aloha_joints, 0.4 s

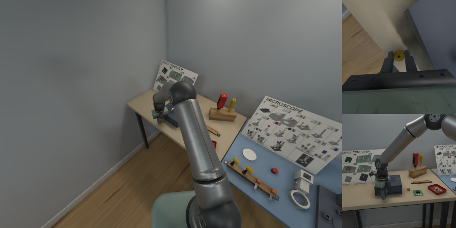R joints -13 53 6 81 -6 46 4, 627 173 29, 0 0 -100, 28 -96 0, 25. Torso joints 588. Head -5 46. Camera 13 144 740, 69 -6 -72, -8 -100 0
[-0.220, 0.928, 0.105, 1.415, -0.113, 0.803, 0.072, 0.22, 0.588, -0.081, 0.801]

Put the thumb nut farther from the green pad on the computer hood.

[-0.162, 0.867, 0.166, 1.342, -0.152, 0.943, -0.144, 0.00, 0.588, -0.082, 0.801]
